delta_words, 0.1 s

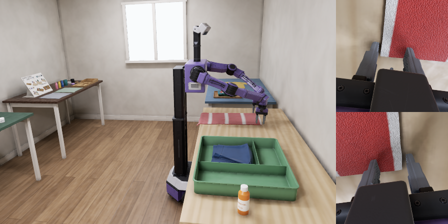R 760 807 2214, -7 100 1, 98 7 -18, 48. L 814 808 2497, -7 100 1, -98 -8 18, 45. Base. Camera 831, -1 30 95, 100 4 0

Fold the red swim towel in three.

R left 1 down 3 tipaway 0 L down 4 tipaway 0 B500500500
